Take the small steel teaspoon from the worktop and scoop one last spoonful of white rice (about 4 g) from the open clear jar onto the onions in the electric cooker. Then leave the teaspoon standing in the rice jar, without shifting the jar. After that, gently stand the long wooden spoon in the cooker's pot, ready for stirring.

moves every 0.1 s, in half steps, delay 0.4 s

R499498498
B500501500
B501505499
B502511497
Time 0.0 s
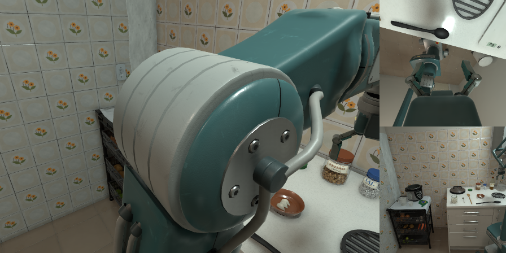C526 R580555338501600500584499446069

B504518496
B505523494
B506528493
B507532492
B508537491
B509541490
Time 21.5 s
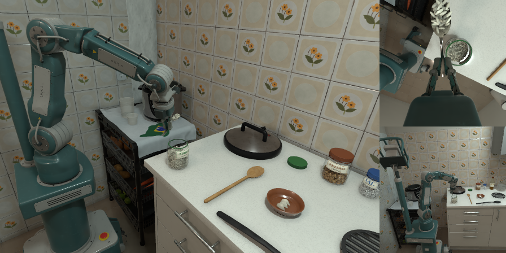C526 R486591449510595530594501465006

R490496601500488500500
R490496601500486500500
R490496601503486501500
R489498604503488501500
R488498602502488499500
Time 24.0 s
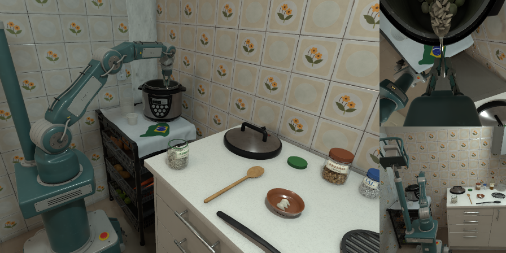C526 R472589588496596529597497522006

R494494519488500468500
R494496513488500466500
R494492506487500464500
R495492504485500465500
R494490500485500465500
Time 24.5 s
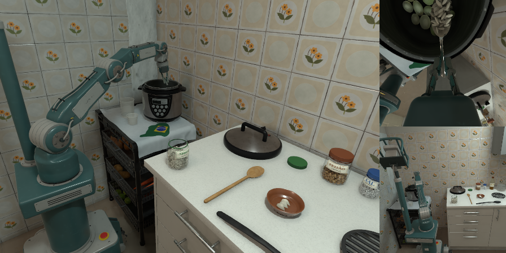C526 R470590601518596520594477525006

R494492500487500464500
R491490499487498464500
R491492499485500465500
R491490499486500462500
R492492501486500462500
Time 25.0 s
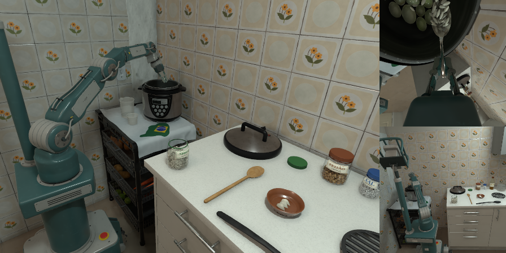C526 R469589603546588509584454529006

R490488502487500464500
R487490500485500465500
R489490500485500465500
R490490502487500464500
R488490502487500464500
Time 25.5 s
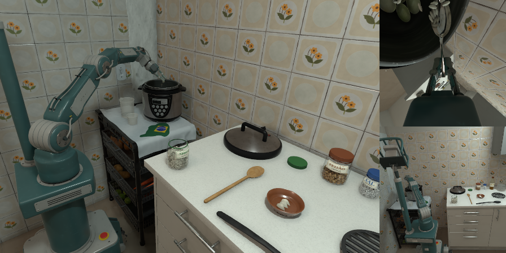C526 R467587604575566498561431538006

R485492501485500465500
R489492500486500467500
R490490502489500470500
R492494501491500476500
R493496498493500481500
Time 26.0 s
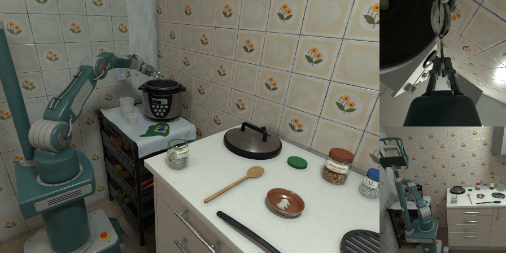C526 R464585605593537491536420548006

R495494498495500487500
R497494497497500491500
hold
hold
hold
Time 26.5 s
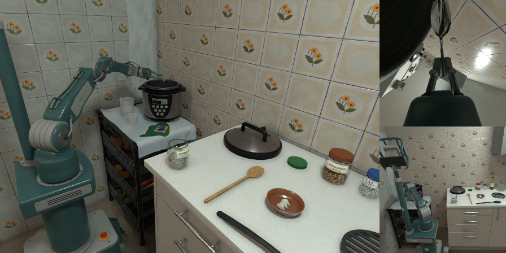C526 R461584606598513489517418555006

hold
R501496496
R500496494
hold
hold
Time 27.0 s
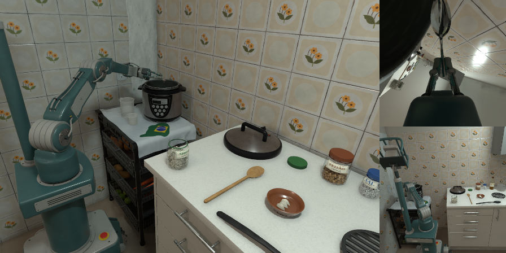C526 R461584606599510489515419556006

hold
R503484473499506504500
R506470447497512510500
R511462424497518514500
R512466410495522517500
R517474400495524517500
